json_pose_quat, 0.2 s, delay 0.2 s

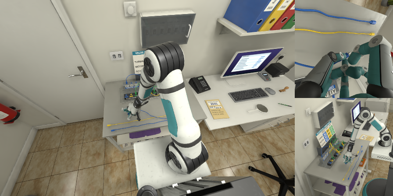R 459 231 936, 12 44 -89, 68 61 40, 14, tips 0 -3 145, 26 -8 108, 16 21 108, -6 14 146, 20 7 93. Base. Camera 14 173 1732, 58 -12 -81, -20 -98 0
{"arm": {"position": [0.459, 0.231, 0.936], "rotation": [0.031, -0.372, -0.898, -0.234], "gripper": 0.014, "thumb": [0.000, -0.003, 0.145], "index": [0.026, -0.008, 0.108], "middle": [0.016, 0.021, 0.108], "ring": [-0.006, 0.014, 0.146], "little": [0.020, 0.007, 0.093]}, "base": [0.000, 0.000, 0.000]}

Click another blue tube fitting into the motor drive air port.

{"arm": {"position": [0.501, 0.201, 0.946], "rotation": [-0.081, -0.303, -0.933, -0.173], "gripper": 0.013, "thumb": [0.000, 0.012, 0.133], "index": [0.026, -0.008, 0.109], "middle": [0.016, 0.022, 0.108], "ring": [0.001, -0.005, 0.134], "little": [0.020, 0.007, 0.094]}}
